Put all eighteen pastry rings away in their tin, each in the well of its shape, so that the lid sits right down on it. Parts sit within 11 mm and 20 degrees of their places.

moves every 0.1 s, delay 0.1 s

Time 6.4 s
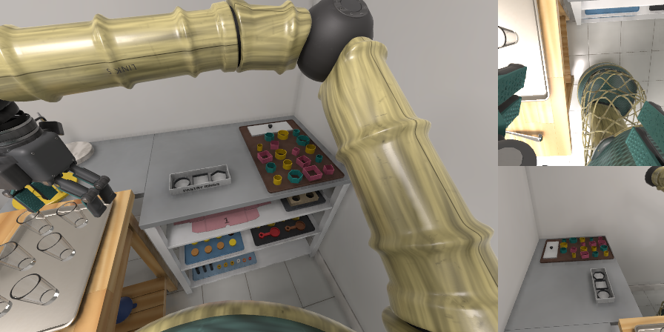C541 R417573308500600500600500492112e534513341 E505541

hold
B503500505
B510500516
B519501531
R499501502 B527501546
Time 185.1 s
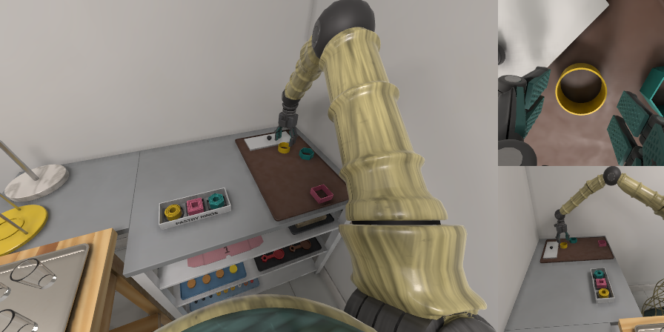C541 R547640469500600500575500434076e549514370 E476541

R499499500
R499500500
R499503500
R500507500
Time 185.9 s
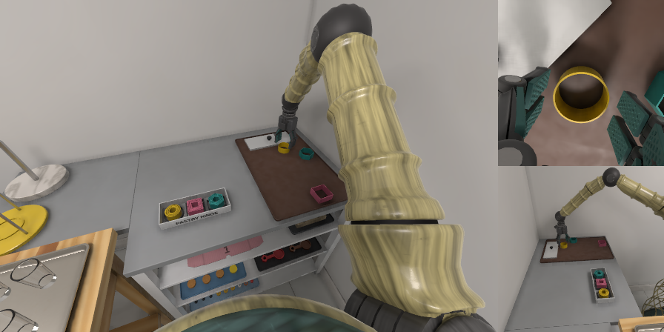C541 R547646469500600500576500435076e548517372 E476541

R499502499
hold
R499499500500500500483
hold
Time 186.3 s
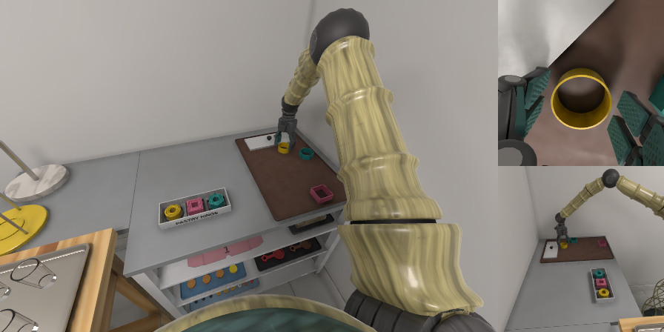C541 R547647469500600500576500435076e548518373 E476541

hold
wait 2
R500499499500500500496
hold
hold
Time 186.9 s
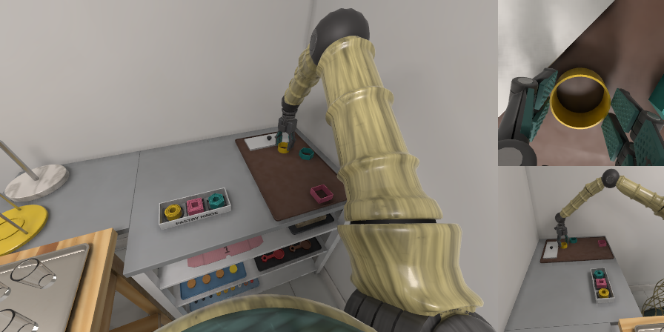C541 R547647469500600500576500435062e548518373 E476541

hold
R500492500
R499483499
R496476496500499500500
R491475492500498499500
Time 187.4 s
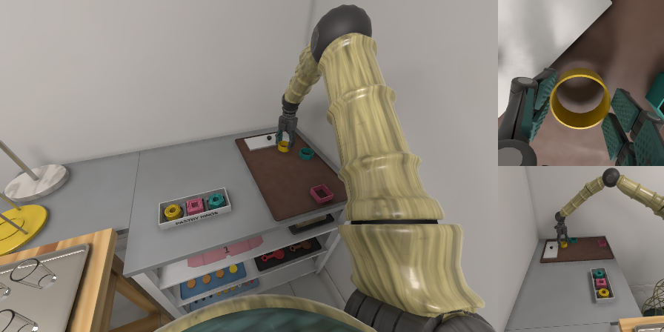C541 R547642469499600500576501435062e548513370 E476541

R479480482500495499500
R467487471500492500500
R461491466500491500500e487475483
R459493464499490500500
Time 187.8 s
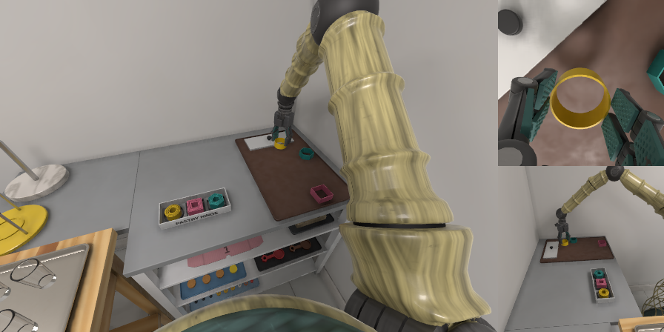C541 R538635461500600501580500440062e544505365 E476541

R459496463499490500500
R459497463499490501500
R458497464499490501500
R459497464500490500500
